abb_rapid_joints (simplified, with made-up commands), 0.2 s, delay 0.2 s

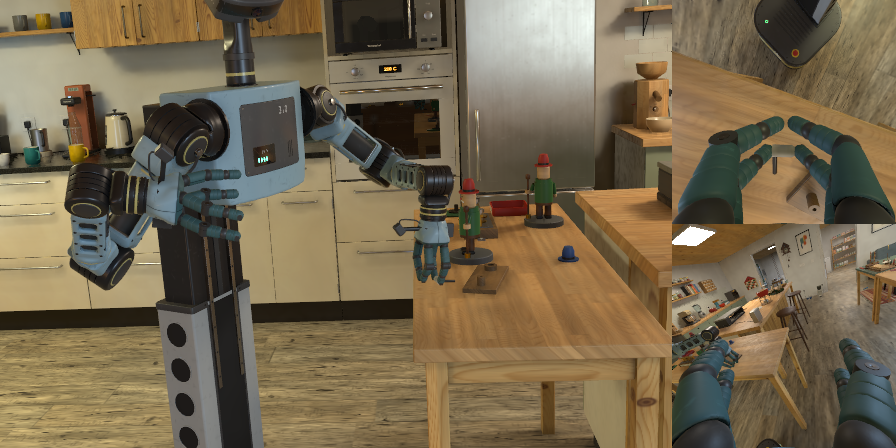R joints -33 14 75 135 -59 88 -121, 286 -363 358, 75 64 -19, 56 -76 -33, 112, tips 19 -66 131, 19 66 131, -19 66 131, -19 -66 131. L joints 15 53 -36 120 56 -94 -1, 355 233 68, -7 -6 -100, -69 72 0, 3, tips 19 11 128, 19 -8 127, -19 -19 131, -19 19 131. Torso joints 812. Base. Camera 1062 -1340 599, -50 84 -22, 86 50 -7
T_ROB_R: MoveAbsJ [-32.5,14.5,74.7,134.5,-58.6,88.3,-121.0], v10, fine, tool0;
T_ROB_R: g_MoveTo 111.7;
T_ROB_R: Set_thumb [18.6,-65.8,131.2];
T_ROB_R: Set_index [18.6,65.7,131.2];
T_ROB_R: Set_middle [-18.6,65.7,131.2];
T_ROB_R: Set_ring [-18.6,-65.7,131.2];
T_ROB_L: MoveAbsJ [14.8,52.9,-36.0,119.6,56.0,-94.4,-0.9], v10, fine, tool0;
T_ROB_L: g_MoveTo 2.6;
T_ROB_L: Set_thumb [18.8,11.2,128.3];
T_ROB_L: Set_index [18.6,-7.6,127.2];
T_ROB_L: Set_middle [-18.6,-19.2,131.2];
T_ROB_L: Set_ring [-18.6,19.0,131.1];
Set_torso [811.8];
Set_base [0.0,0.0,0.0];

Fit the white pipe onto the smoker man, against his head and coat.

T_ROB_R: MoveAbsJ [-32.5,14.6,74.7,134.4,-58.6,88.2,-121.1], v30, fine, tool0;
T_ROB_L: MoveAbsJ [14.9,52.8,-36.1,119.5,56.0,-94.5,-0.8], v20, fine, tool0;
T_ROB_L: g_MoveTo 2.3;
T_ROB_L: Set_thumb [18.8,11.0,128.2];
T_ROB_L: Set_index [18.6,-8.1,127.1];
T_ROB_L: Set_middle [-18.6,-6.0,126.5];
T_ROB_L: Set_ring [-18.6,5.2,126.6];
Set_base [-6.3,7.5,0.0];
